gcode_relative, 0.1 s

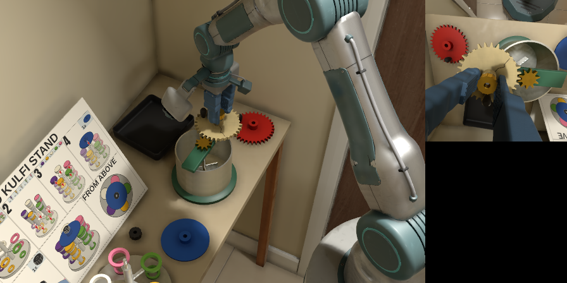R 568 -131 176, 2 0 -100, -3 100 0, 27. Camera -70 607 1234, 43 -49 -76, -75 -66 0

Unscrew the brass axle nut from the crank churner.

G91 G1 X-2.5 Y-1.0 Z0.0 A0.0 B0.1 C12.1 S0.0
